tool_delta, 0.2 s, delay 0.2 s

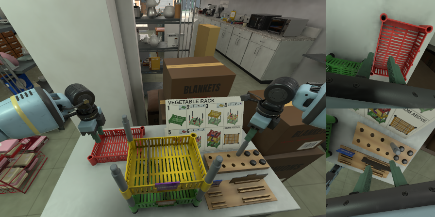R 354 419 336, -1 100 0, 73 1 68, 40. L -275 454 355, -1 100 0, -9 0 100, 32. Base. Head -7 40. Camera 657, 0 64 77, 100 0 0

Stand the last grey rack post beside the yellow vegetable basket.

R497551553499501485500 L500500500
